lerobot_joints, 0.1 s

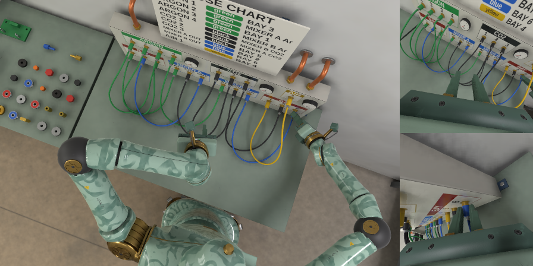R joints 114 35 -136 84 -104 -5 -89, 684 -164 910, 63 56 -54, 1 -70 -72, 15. L joints 150 36 -111 128 -123 100 -106, 467 165 1129, 61 19 -77, 30 -95 1, 28. Torso joints 266. Base. Camera 313 105 2072, 15 5 -99, 35 -94 0
{"right_j1.pos": 113.6, "right_j2.pos": 35.4, "right_j3.pos": -135.9, "right_j4.pos": 84.2, "right_j5.pos": -104.3, "right_j6.pos": -4.8, "right_j7.pos": -89.4, "right_grip.pos": 13, "left_j1.pos": 150.0, "left_j2.pos": 35.8, "left_j3.pos": -111.5, "left_j4.pos": 128.4, "left_j5.pos": -123.2, "left_j6.pos": 100.5, "left_j7.pos": -106.1, "left_grip.pos": 25, "t1.pos": 266.4, "forward.pos": 0.0, "left.pos": 0.0, "turn_left.pos": 0.0}

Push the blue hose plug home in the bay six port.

{"right_j1.pos": 117.0, "right_j2.pos": 28.9, "right_j3.pos": -145.3, "right_j4.pos": 79.1, "right_j5.pos": -110.4, "right_j6.pos": -12.1, "right_j7.pos": -71.2, "right_grip.pos": 0, "left_j1.pos": 149.4, "left_j2.pos": 35.6, "left_j3.pos": -111.8, "left_j4.pos": 128.0, "left_j5.pos": -123.4, "left_j6.pos": 100.1, "left_j7.pos": -106.1, "left_grip.pos": 25, "t1.pos": 267.6, "forward.pos": -0.1, "left.pos": 0.0, "turn_left.pos": 0.0}
